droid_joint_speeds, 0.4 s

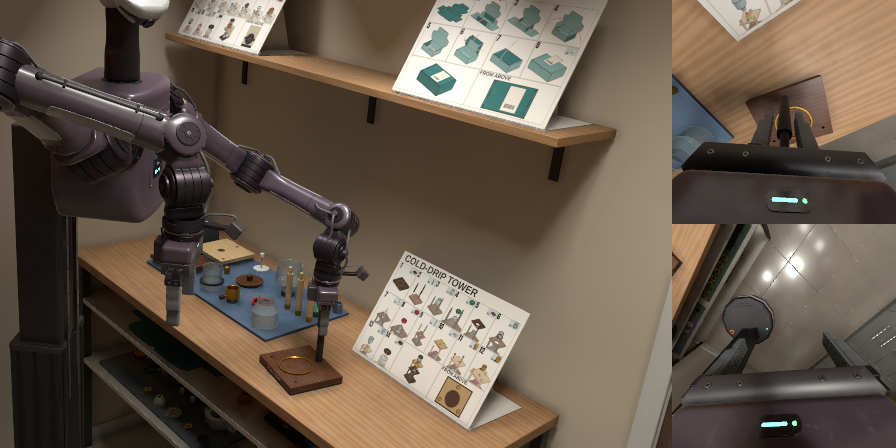R joints 31 129 -30 140 -67 26 125, 269 -397 416, 0 0 -100, 0 -100 0, 110. L joints 50 24 -64 65 -79 -36 126, 515 146 120, 0 1 -100, 13 -99 -1, 30. Torso joints 918. Base. Camera 502 -1574 997, 1 94 -33, 99 2 10

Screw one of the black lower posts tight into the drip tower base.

[0.00, 0.00, 0.00, 0.00, 0.00, 0.00, 0.00, 0.00, -0.04, -0.01, 0.07, -0.02, -0.01, -0.03, 0.31, 1.00, 0.000, 0.000, 0.000, 0.000]
